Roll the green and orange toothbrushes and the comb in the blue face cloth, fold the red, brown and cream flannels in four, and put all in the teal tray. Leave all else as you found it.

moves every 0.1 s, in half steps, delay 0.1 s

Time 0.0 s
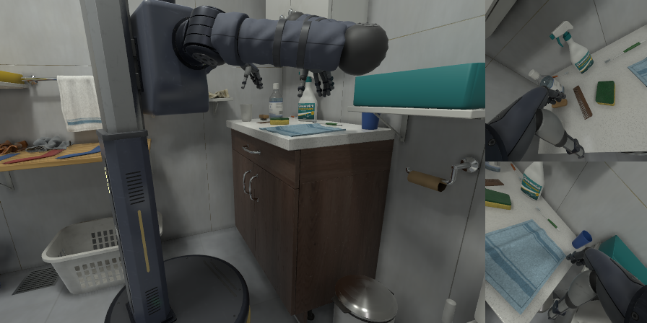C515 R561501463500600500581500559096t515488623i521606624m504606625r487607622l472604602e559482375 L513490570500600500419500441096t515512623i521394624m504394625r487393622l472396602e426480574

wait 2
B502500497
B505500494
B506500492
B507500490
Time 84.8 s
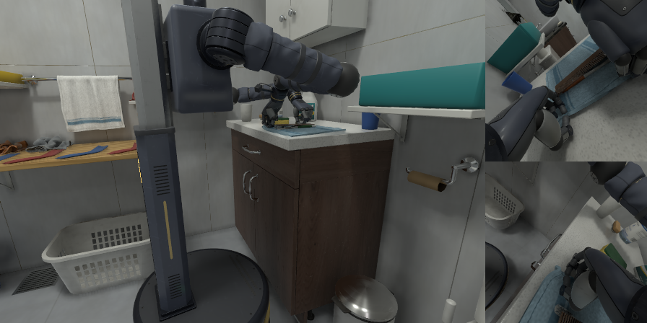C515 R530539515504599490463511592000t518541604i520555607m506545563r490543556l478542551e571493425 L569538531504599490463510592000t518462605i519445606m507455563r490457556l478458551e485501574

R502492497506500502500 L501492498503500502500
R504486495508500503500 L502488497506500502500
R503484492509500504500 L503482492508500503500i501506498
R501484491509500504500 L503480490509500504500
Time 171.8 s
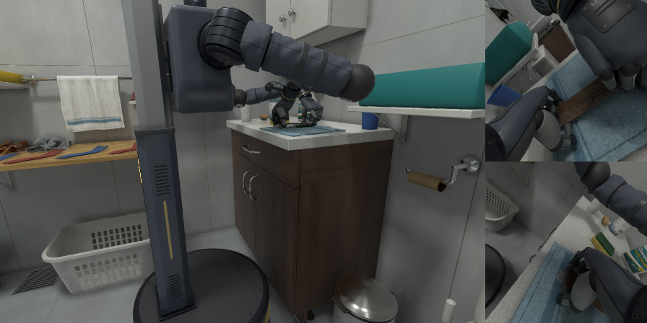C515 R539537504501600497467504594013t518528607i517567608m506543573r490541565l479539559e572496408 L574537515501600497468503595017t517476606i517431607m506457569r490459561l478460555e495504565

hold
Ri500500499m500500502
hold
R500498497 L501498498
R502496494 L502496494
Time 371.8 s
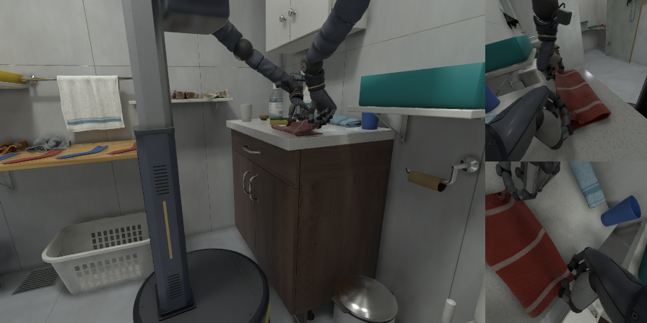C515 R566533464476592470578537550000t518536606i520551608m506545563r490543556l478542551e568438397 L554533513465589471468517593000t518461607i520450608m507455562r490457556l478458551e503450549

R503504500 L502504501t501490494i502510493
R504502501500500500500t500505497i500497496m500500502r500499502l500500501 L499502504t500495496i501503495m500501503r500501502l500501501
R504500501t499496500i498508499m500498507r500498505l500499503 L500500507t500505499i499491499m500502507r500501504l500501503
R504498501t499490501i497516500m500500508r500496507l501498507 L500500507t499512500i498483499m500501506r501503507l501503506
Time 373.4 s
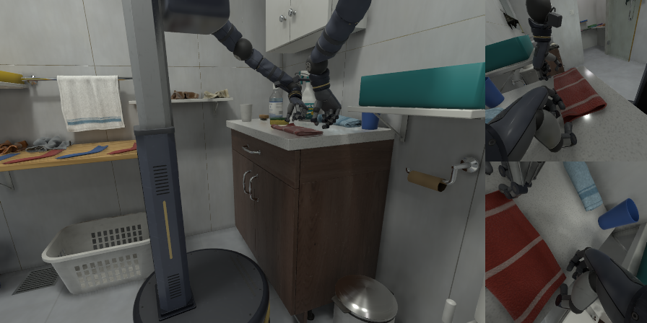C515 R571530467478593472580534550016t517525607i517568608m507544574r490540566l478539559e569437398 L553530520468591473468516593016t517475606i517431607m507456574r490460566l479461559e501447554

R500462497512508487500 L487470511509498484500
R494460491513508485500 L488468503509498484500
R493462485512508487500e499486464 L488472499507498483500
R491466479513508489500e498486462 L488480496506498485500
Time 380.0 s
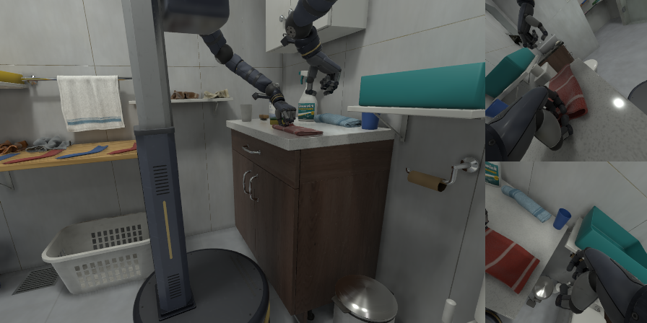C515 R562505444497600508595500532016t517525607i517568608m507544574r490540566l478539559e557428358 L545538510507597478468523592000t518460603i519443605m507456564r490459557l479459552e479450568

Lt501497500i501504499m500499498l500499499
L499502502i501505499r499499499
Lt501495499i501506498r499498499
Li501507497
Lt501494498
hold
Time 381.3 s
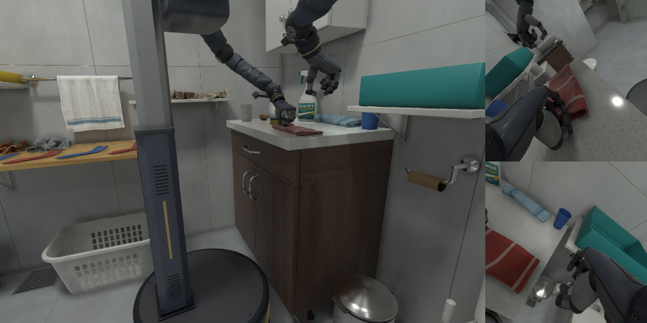C515 R562505444497600508595500532016t517525607i517568608m507544574r490540566l478539559e557428358 L545537511506598481468520593002t518465606i519439607m507456567r490457558l479460554e479449569

L498494503504500501500t499516501m499500506r500501504l500501503
L499494504504500501500m499500505l500500502
L498496503503500502500r500500502
L496496502506500502500r500500502l501500502
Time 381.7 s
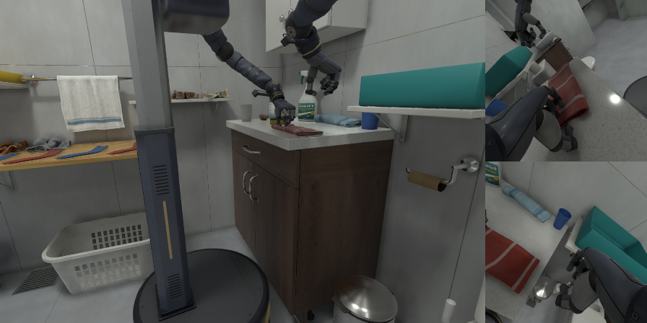C515 R562505444497600508595500532016t517525607i517568608m507544574r490540566l478539559e557428358 L544536512505599484468517593025t517481607i516425608m506457574r490459562l478461557e480447570

L498498503r500500502
L498498503503500502500r500500502l501500502
L496500502503500502500
L499500502504500501500r500501501l500500501
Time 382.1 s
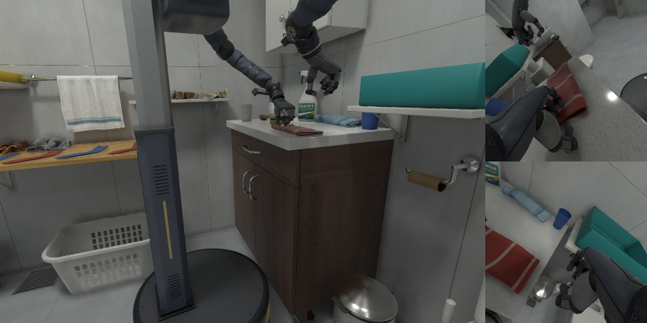C515 R562505444497600508595500532016t517525607i517568608m507544574r490540566l478539559e557428358 L544536512504599487468513594025t517481607i516425608m506457574r490459565l479461559e481445571

L498500503504500501500r500501501
L498500503504500501500
L498500503
hold
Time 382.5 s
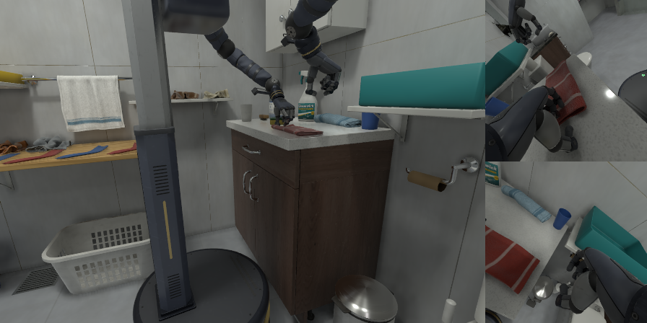C515 R562505444497600508595500532016t517525607i517568608m507544574r490540566l478539559e557428358 L543536513503599490467511594025t517481607i516425608m506457574r490460566l479461560e482443572

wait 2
L500500497
L502500494
L501500491
L503500490502502501500
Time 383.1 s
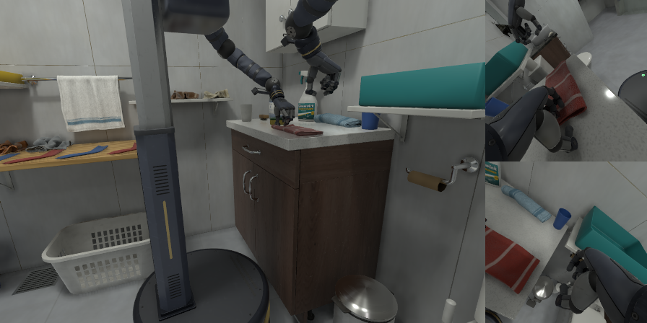C515 R562505444497600508595500532016t517525607i517568608m507544574r490540566l478539559e557428358 L543536512503599490467511594025t517481607i516425608m506457574r490460566l479461560e482444571

L503498490
L504500491
L503506492
L502508494
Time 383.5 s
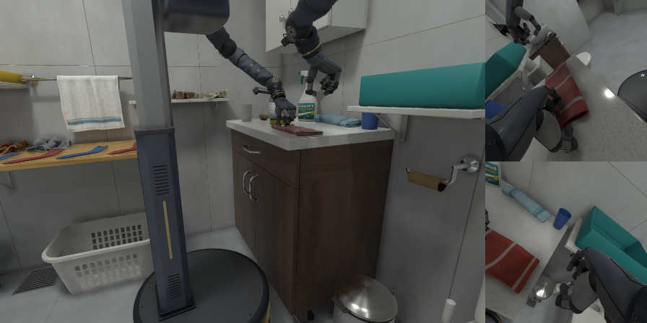C515 R562505444497600508595500532016t517525607i517568608m507544574r490540566l478539559e557428358 L544537510503600491468510594025t517481607i516425608m506457574r490460566l479461560e484444570

L501508496
L501508498
hold
hold
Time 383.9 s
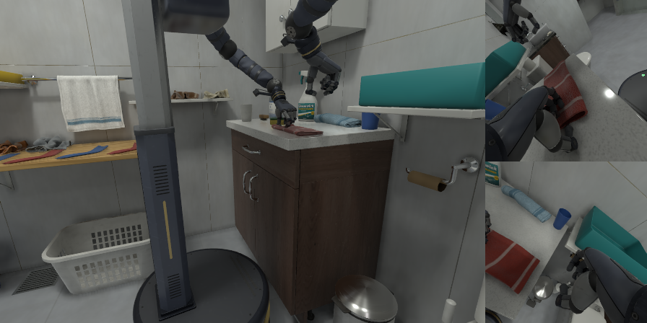C515 R562505444497600508595500532016t517525607i517568608m507544574r490540566l478539559e557428358 L544538509503600491468510594025t517481607i517426607m506457574r490460566l479461560e484445569

hold
L498502499
L498504499
L500504500
L500504500
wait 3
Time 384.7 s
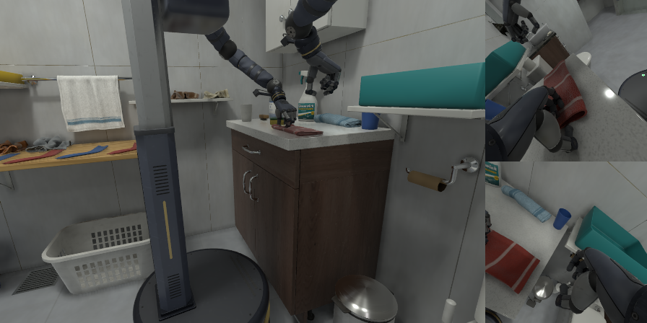C515 R562505444497600508595500532016t517525607i517568608m507544574r490540566l478539559e557428358 L544538509503599490468510594024t517480606i516426608m506457574r490460566l479461560e484445569

Lt500499500
hold
Li499499502
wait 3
L500504500i500502500
L500504497t500496499i501505498m500500498r500500499l500500499
L501504496t500493499i501507498m501500497r500500497l501500497
L501504496t500491498i501509498m501500497
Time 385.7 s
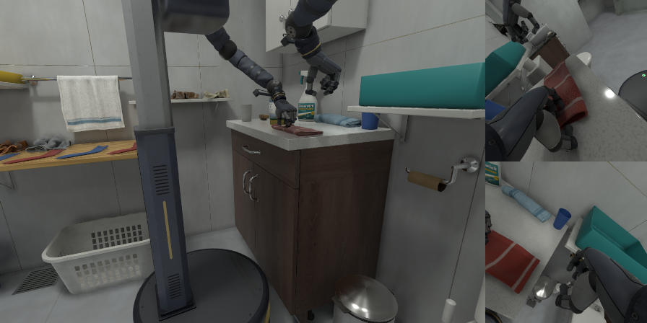C515 R562505444497600508595500532016t517525607i517568608m507544574r490540566l478539559e557428358 L545538509503599490468510594018t517477606i517430606m506457573r490460564l479461559e484446569

Lt500499501i500501502m500500502r500500502l500500501
L500504497t500502500i500500501m500500502r500500503l500500502
L501504496t500498500i500503500m500500499r500499500l500499500
L501504496t501493498i501507499m500500497r500500497l501500497
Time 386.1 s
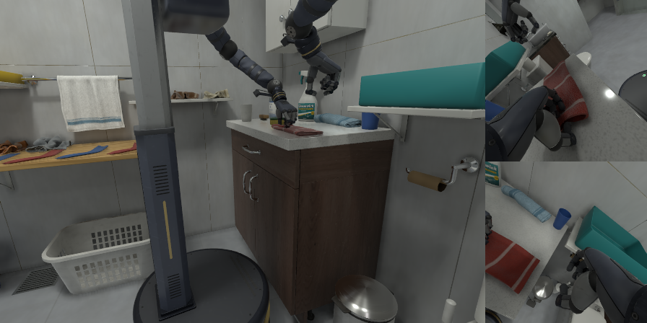C515 R562504444497600508595500532016t517525607i517568608m507544574r490540566l478539559e557428358 L545538508503599490468510594014t517474606i518435606m506457573r490459565l479461559e485446568

L501504496t501492498i501507499m500500497r500500497l501500497
L501504496t501493498i501507499m500500497r500500497l501500498
L501504496t501494499m500500497r500500497l501499498
L500504497t501495499i501505500m500500497l500500498
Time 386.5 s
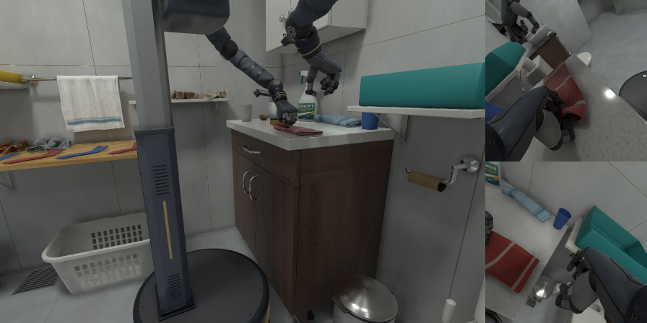C515 R562505444497600508595500532016t517525607i517568608m507544574r490540566l478539559e557428358 L545539507503599490468510594002t518466604i519442604m506457569r490459561l479460555e485446568

L500504497t501495499i501505500m500500497r500500497l500500498
L500504497t501494498i501505499m500500497l500500498
L500506497t500493498i500506499m500500497r500499497l500499498
L499506494l500499498
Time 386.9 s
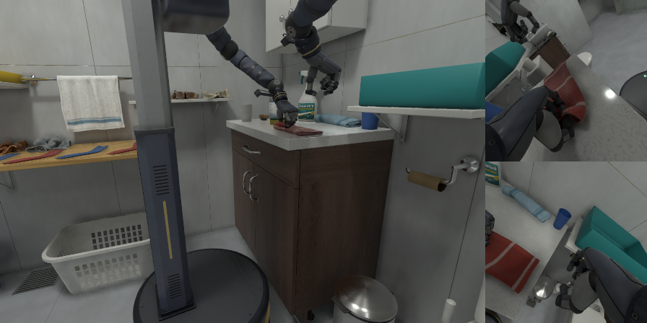C515 R562505444497600508595500532016t517525607i517568608m507544574r490540566l478539559e557428358 L546539506503599490468510594000t518465605i519443604m507457565r490459558l479460553e486446568

Li501506499m500499498
R502500501 L500504497t501492497i501506499r500499499l500499499
Lm500499499
Li501506498m500499499
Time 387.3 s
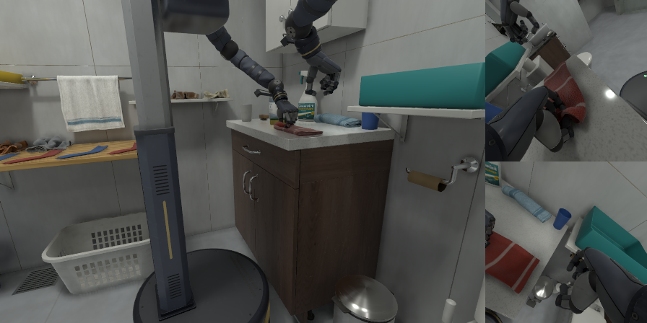C515 R562505444497600508595500532016t517525607i517568608m507544574r490540566l478539559e557428358 L546538506503599490468510594000t518465606i519444605m506456563r490458557l478459551e486446567

Lt501491496r499499499
Li501506498
R500500500
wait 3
R501500498502500501500 L500502497
R500500497503500502500 L500498497
R500498493506500502500 L500490493
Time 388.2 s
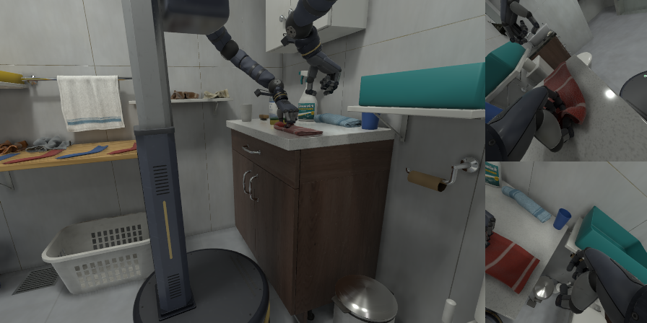C515 R562504444496599510595500532016t517525607i517568608m507544574r490540566l478539559e556428357 L546538505503600491468510594000t518465606i520445606m506455562r490457556l478459551e486446568

R500498490509500501500 L501480491i501507498
R500498490512500504500 L504472491
R501498488514500505500 L504470488t501491496
R499498487511500505500 L504472484t501491495i500507497
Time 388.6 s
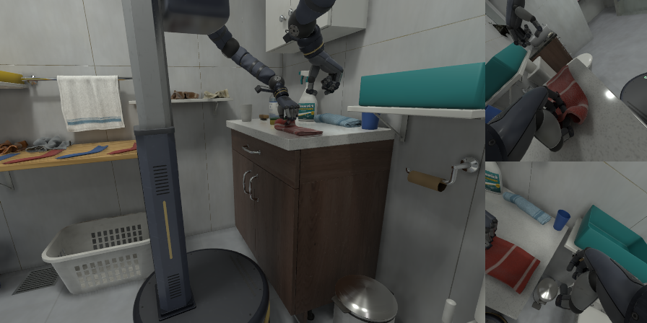C515 R562504441494598518595500532016t517525607i517568608m507544574r490540566l478539559e552425351 L546532503503600491468510594000t518464606i520446606m506455562r490457556l478459551e488442569

R500498490509500504500 L507474480504500501500t501490495
R501498491510500503500 L508474479506500502500i501507497
R500498490510500503500 L509476477506500502500e536464494
R500498490510500503500 L509478474506500502500
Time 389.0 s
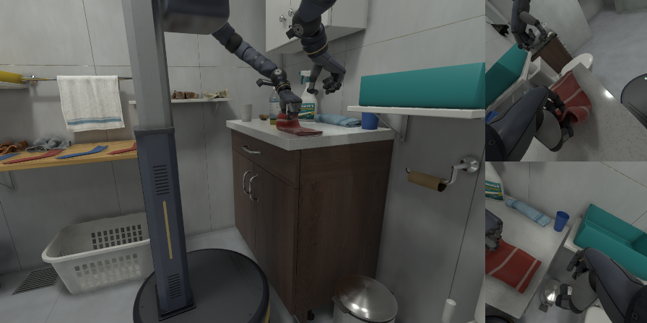C515 R562504440491597525595500533016t517525607i517568608m507544574r490540566l478539559e549423347 L548527499502600494468506595000t517464606i519446606m507455562r490457556l478459551e494436569

R500500490509500504500 L509478474506500502500
R500500490509500504500 L508482471508500503500
R500498490510500503500 L509486470509500504500
R500498490512500504500 L509490467512500504500
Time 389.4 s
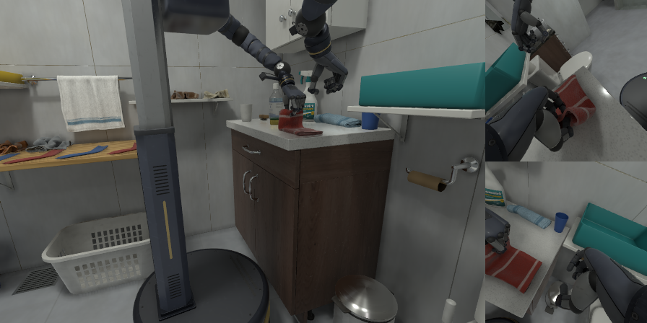C515 R562503438489594532595500533016t517525607i517568608m507544574r490540566l478539559e545421343 L550523493500600500468500595000t517464606i519446606m507455562r490457556l478459551e503429565

R500498490512500504500 L509492467512500504500e550464462
R500498490512500504500 L511492468512500504500
R500500490510500503500 L511496468512500504500i501507497e534486463
R500500490509500504500 L509502467512500504500e525504466
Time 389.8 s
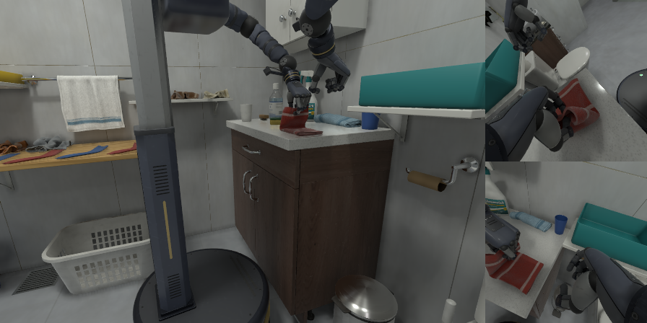C515 R562503436486591540595500533016t517525607i517568608m507544574r490540566l478539559e542418340 L552522486497599509468490594000t517464607i519446606m507455562r490457556l478459551e512423556

R500498490509500504500 L509504467512500504500t501489494e519514467
R499498492510500503500 L509504470510500503500e515516469
R499498492508500503500 L509504474510500503500e514512471
R499500494506500502500 L506504482e511510478
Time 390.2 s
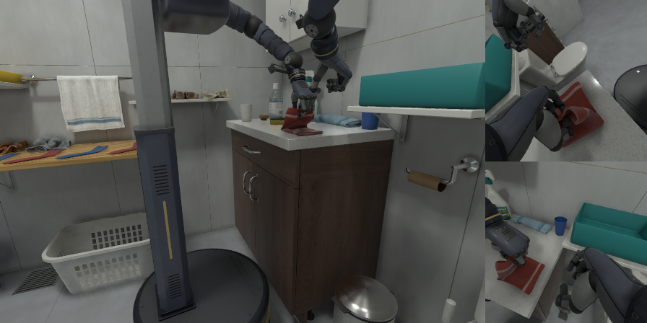C515 R561502434484587546594500533016t517525607i517568608m507544574r490540566l478539559e539416337 L554523480494598518468481593000t517464607i519446606m507455562r490457556l478459551e516426549

L503502490504500501500e503510490
L500502497
hold
hold
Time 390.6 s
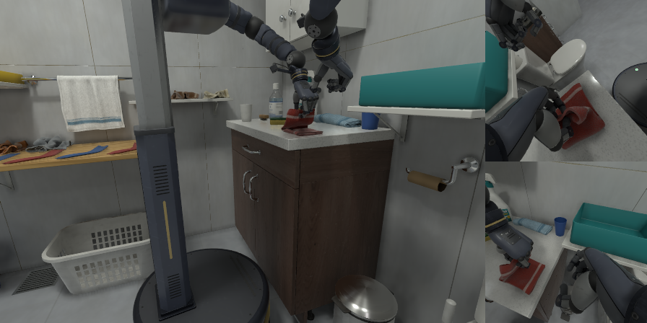C515 R562502434484587547595500533016t517525607i517568608m507544574r490540566l478539559e539416337 L554524479493598520468479593000t517464607i519446606m507455562r490457556l478459551e516428548

hold
hold
L501500498
L502502494502500501500e499512494
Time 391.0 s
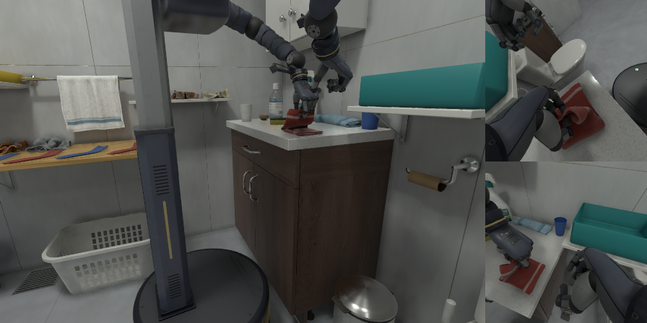C515 R562502434484587547595500533016t517525607i517568608m507544574r490540566l478539559e539416337 L554524478493598520468479592000t517464607i519446606m507455562r490457556l478459551e516428548

L504504488505500504500e499520487
L506506485508500503500e505516479
L507508480509500501500
L508510476510500503500i501507497
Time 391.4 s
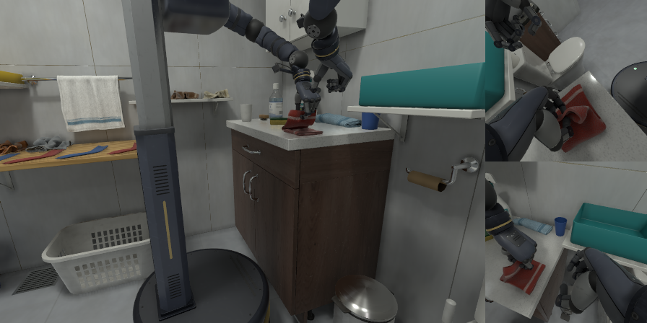C515 R562502434484587547595500533016t517525607i517568608m507544574r490540566l478539559e539417337 L555525475491597524469474591000t517464607i519446606m507455562r490457556l478459551e517431543

L508510476510500503500
L508512479510500503500
L507514480510500503500
L507516480509500504500e506518460
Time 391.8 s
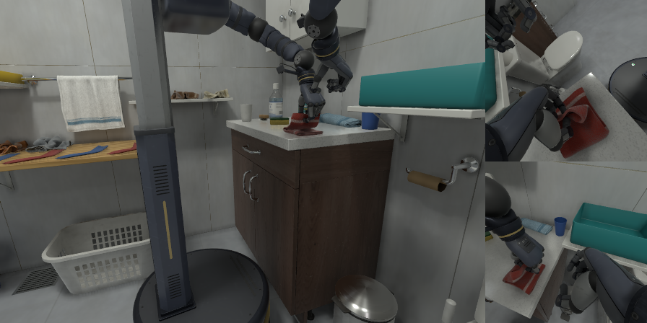C515 R562502434484587547595500533016t517525607i517568608m507544574r490540566l478539559e539416337 L557528471489594532469466589000t517464607i519446606m507455562r490457556l478459551e521433534

L504516484509500504500e500524466
L503512485509500501500e499522470
L503508490507500500500e500516480
L502506494e498514489
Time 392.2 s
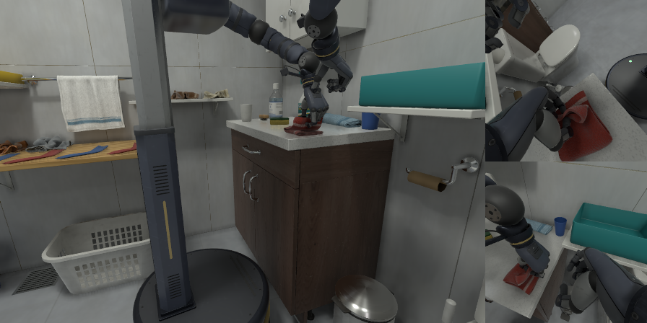C515 R562502434484587547595500533016t517525607i517568608m507544574r490540566l478539559e539417337 L558531468487591538470460587000t517464607i519446606m507455562r490457556l478459551e521437528

hold
hold
hold
hold
Lt501491495i501505498m500500501r500500501
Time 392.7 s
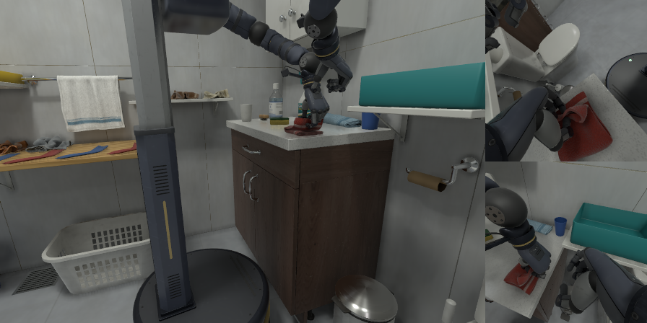C515 R562502434484587547595500533016t517525607i517568608m507544574r490540566l478539559e539417337 L558531467487592538470460587000t517464607i519446606m507455562r490457556l478459551e520438528

L501498498502502501500t500499498i499496500m500501505r500501502l500501501e494510498
L502498497t500509499i498487502m500501509r500502507l501502506e492516497
L501500496500500500500t500511500i498484502m500501506r500502508l501502505e494512498
L501500496t500512501i498486501m500500503e494512498
